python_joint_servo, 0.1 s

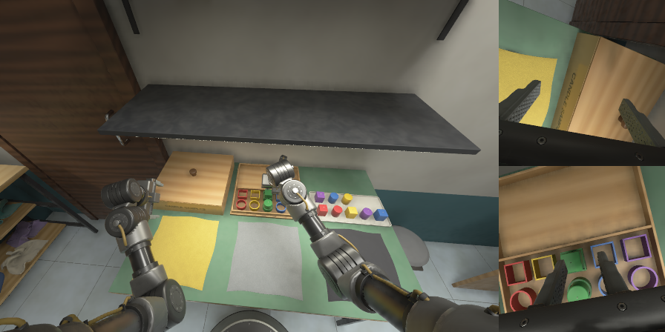R joints 28 0 -29 85 3 -90 30, 623 -105 873, 41 -3 -91, -9 -100 0, 43. L joints 16 -8 28 112 -11 -97 -108, 540 356 902, 48 0 -88, 88 0 48, 110. Torso joints 818. Base. Head 0 46. Camera 131 1 1515, 70 0 -72, 0 -100 0
right.servo_j([0.496, -0.007, -0.499, 1.490, 0.048, -1.574, 0.531])
right.gripper.move(0.043)
left.servo_j([0.273, -0.146, 0.482, 1.952, -0.190, -1.689, -1.888])
left.gripper.move(0.110)
torso.move(0.818)
base.move(0.000, 0.000, 0.000)
head.move(0.001, 0.800)

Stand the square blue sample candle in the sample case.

right.servo_j([0.424, 0.035, -0.364, 1.606, 0.010, -1.611, 0.435])
head.move(0.001, 0.801)
